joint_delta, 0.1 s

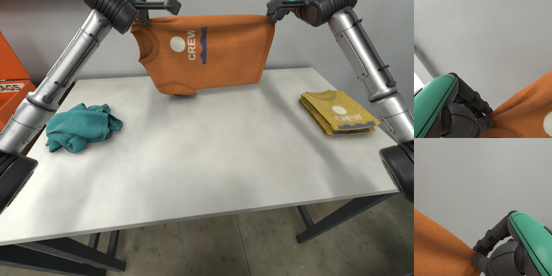R joints 73 33 -32 80 25 -44 25, 785 -243 280, 70 6 -71, 71 4 70, 0, tips 17 37 125, 22 51 126, 8 50 126, -12 47 122, -28 49 109. L joints 75 22 -41 87 1 -62 46, 758 128 280, 69 4 -72, -72 -6 -70, 0, tips 15 -38 125, 21 -53 126, 3 -52 126, -12 -48 122, -27 -49 109. Torso joints 180. Base. Head -4 36. Camera 176 -6 422, 67 -6 -74, -7 -100 1

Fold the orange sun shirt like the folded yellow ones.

R457528512556500493516500t503538480i496476488m497488493l500500500 L466518501553491479511500t505462479i497523488m502512493r500500500l500499500
